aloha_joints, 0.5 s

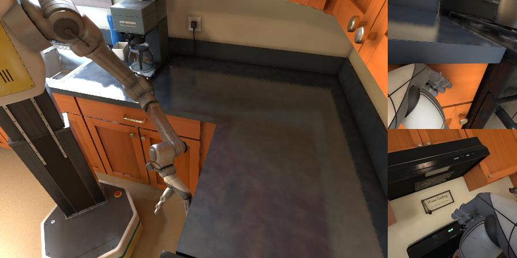R joints 38 28 -15 112 -136 44 -118, 640 16 1315, 25 91 -34, 91 -10 40, 104, tips 9 -10 133, 25 112 135, 7 113 135, -11 113 131. L joints -16 32 -3 90 -134 17 -137, 499 357 816, 48 -54 -70, -76 -65 -1, 104, tips 8 14 131, 25 -116 133, 6 -117 133, -11 -117 129. Torso joints 882. Camera 846 239 1568, -64 36 -67, 48 87 1
[-0.272, 0.552, -0.044, 1.568, -2.343, 0.305, -2.392, 1.00, 0.008, 0.014, 0.131, 0.025, -0.116, 0.133, 0.006, -0.117, 0.133, -0.011, -0.117, 0.129, 0.657, 0.481, -0.261, 1.946, -2.369, 0.767, -2.055, 1.00, 0.009, -0.010, 0.133, 0.025, 0.112, 0.135, 0.007, 0.113, 0.135, -0.011, 0.113, 0.131, 0.882]

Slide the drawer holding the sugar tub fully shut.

[-0.411, 0.437, 0.010, 1.769, -2.462, 0.390, -2.380, 1.00, 0.008, 0.014, 0.131, 0.024, -0.116, 0.133, 0.006, -0.117, 0.133, -0.011, -0.117, 0.129, 0.657, 0.479, -0.261, 1.949, -2.373, 0.770, -2.053, 1.00, 0.009, -0.010, 0.133, 0.025, 0.112, 0.135, 0.007, 0.113, 0.135, -0.011, 0.113, 0.131, 0.882]
